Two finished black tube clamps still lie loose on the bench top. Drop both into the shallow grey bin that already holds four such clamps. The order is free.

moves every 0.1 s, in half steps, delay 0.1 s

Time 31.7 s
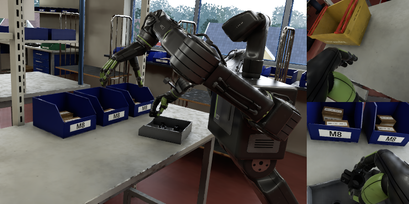C514 R512608614465591479449500586022t515527624i525564625m506566625r490542556l478542551e609531616 L479547484500600500599500516096t515512623i521394624m504394625r487393622l472396602e525517415

hold
R499498497
hold
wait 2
R500510500
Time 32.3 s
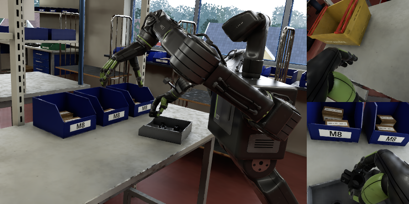C514 R512608614465591479449500586022t515527624i525564625m506566625r490542556l478542551e609532616 L479547484500600500599500516096t515512623i521394624m504394625r487393622l472396602e525517415

R501526503
R501540503502498501500i497488496r500501500
R501548503
R502546501
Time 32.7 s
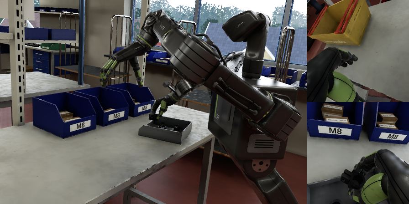C514 R512614615465591479449500586022t515527624i525564625m506566625r490542556l478542551e608535618 L479547484500600500599500516096t515512623i521394624m504394625r487393622l472396602e525517415

R501538498
R501532498
R502524497
R502516497
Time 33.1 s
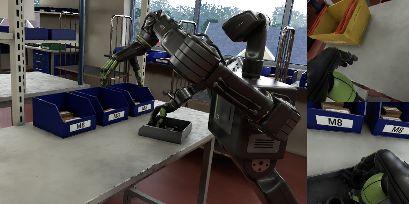C514 R512623615465591479448499586022t515527624i524564625m506566625r490543556l478542551e606542621 L479547484500600500599500516096t515512623i521394624m504394625r487393622l472396602e525517415

R501510498501500498500
hold
R501500498
hold
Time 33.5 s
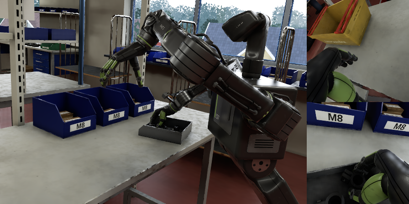C514 R512626615465591480448500586022t515527624i524564625m506566625r490543556l478542551e605544622 L479547484500600500599500516096t515512623i521394624m504394625r487393622l472396602e525517415

hold
Rt501516495i498491497m500492497
Rt500506499i499497499m500497499
Rt500499500i500501500m500501500
Rt500497500i500503500m500503500
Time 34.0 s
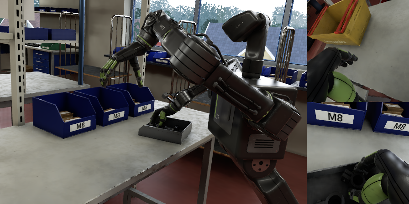C514 R512626615465592480449500586023t515527624i524565625m506566625r490543556l478542551e604544622 L479547484500600500599500516096t515512623i521394624m504394625r487393622l472396602e525517415

Rt500496500i500505500m500505500
Rt500495500i500507500m500506500r500499502l501498503
Ri500505500m500503500r500498506l500499503
Rt500498500i500502500r500499504l500499504
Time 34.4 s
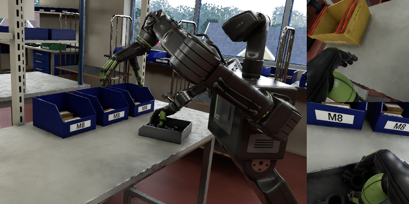C514 R512626615465591480448500586035t515522624i524572625m506572625r490542558l478541553e605544622 L479547484500600500599500516096t515512623i521394624m504394625r487393622l472396602e525517415

R501496498
R501482498r500500502l501498504
R501462498t500501500
R500438500r500500502l501499503
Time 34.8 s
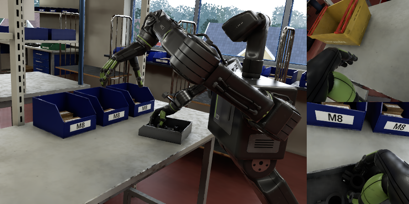C514 R512625615465591480449500586037t515521624i524572625m506572625r490541561l478540556e605543621 L479547484500600500599500516096t515512623i521394624m504394625r487393622l472396602e525517415

R498418499r500500502
R493406503r500500502
R484404511r500500502l500500501
R471410520
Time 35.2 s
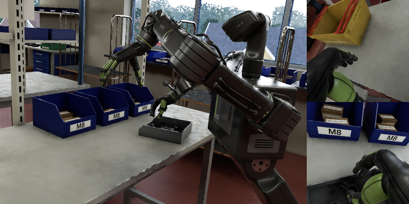C514 R511609616465592480449499586036t515522624i524572625m506572625r490541564l479539559e608531617 L479547484500600500599500516096t515512623i521394624m504394625r487393622l472396602e525517415

R462416526499500502500r500499501e485452486
R462426526e482466491
R467436522e483474494
R476454516
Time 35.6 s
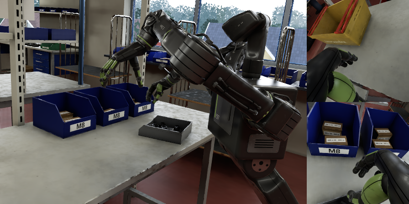C514 R504591621465591479449500586036t515522624i524572625m506572625r490540566l478539560e606520613 L479547484500600500599500516096t515512623i521394624m504394625r487393622l472396602e525517415

R487472509
R495486504
R500494500
hold
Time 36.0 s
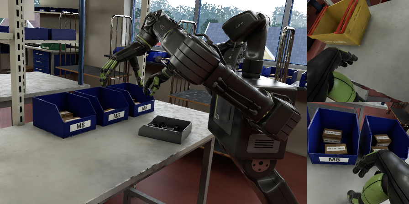C514 R500584624465591479449500586036t515522624i524572625m506572625r490540566l478539560e604518613 L479547484500600500599500516096t515512623i521394624m504394625r487393622l472396602e525517415

hold
Rt500493500i500506500m500507500
Rt500482500i500518500m500519500
Rt500480500i500519500m500520500
Ri500513500m500513500
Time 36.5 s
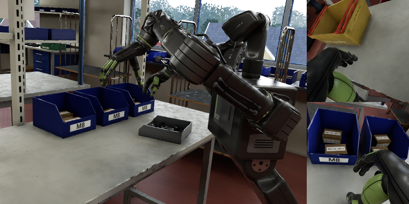C514 R500584624465591479449500586051t515514624i524580626m506580625r490540566l478539560e604518613 L479547484500600500599500516096t515512623i521394624m504394625r487393622l472396602e525517415

hold
hold
hold
hold
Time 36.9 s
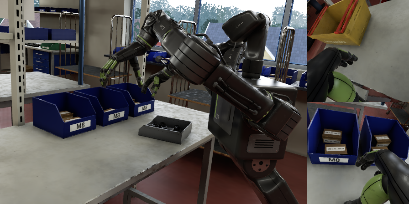C514 R500584624465591479449500586078t515500624i524593626m506593625r490540566l478539560e604518613 L479547484500600500599500516096t515512623i521394624m504394625r487393622l472396602e525517415

hold
hold
hold
hold
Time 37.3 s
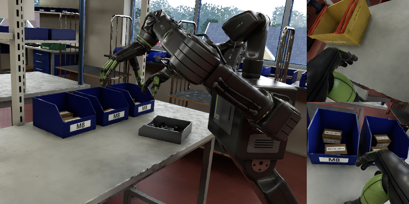C514 R500584624465591479449500586078t515500624i524593626m506593625r490540566l478539560e604518613 L479547484500600500599500516096t515512623i521394624m504394625r487393622l472396602e525517415

hold
hold
hold
hold
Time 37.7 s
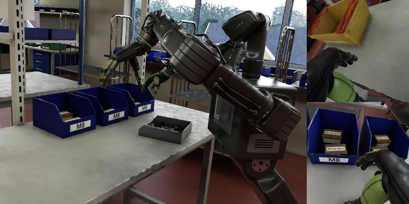C514 R500584624465591479449500586078t515500624i524593626m506593625r490540566l478539560e604518613 L479547484500600500599500516096t515512623i521394624m504394625r487393622l472396602e525517415

done
